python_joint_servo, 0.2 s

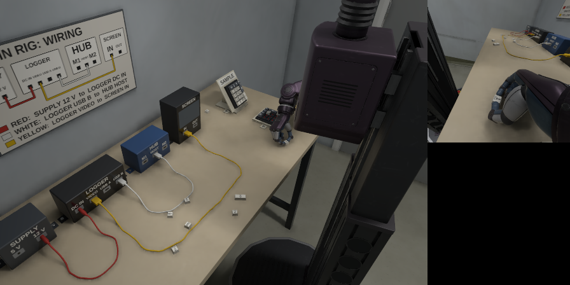R joints -42 52 6 106 99 -65 -60, 157 -254 4, -43 29 -86, 56 83 0, 8, tips 14 22 91, 15 47 92, 6 36 61, -8 34 54, -18 33 49. Torso joints 737. Base. Camera 74 677 730, 29 -72 -63, -92 -38 0
arm.servo_j([-0.734, 0.906, 0.101, 1.847, 1.730, -1.136, -1.043])
arm.gripper.move(0.008)
arm.move_thumb(0.014, 0.022, 0.091)
arm.move_index(0.015, 0.047, 0.092)
arm.move_middle(0.006, 0.036, 0.061)
arm.move_ring(-0.008, 0.034, 0.054)
arm.move_little(-0.018, 0.033, 0.049)
torso.move(0.737)
base.move(0.000, 0.000, 0.000)

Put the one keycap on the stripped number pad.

arm.servo_j([-0.779, 0.973, 0.186, 1.905, 1.787, -1.178, -1.015])
arm.gripper.move(0.006)
arm.move_thumb(0.014, 0.023, 0.090)
arm.move_index(0.016, 0.045, 0.091)
arm.move_middle(0.006, 0.036, 0.060)
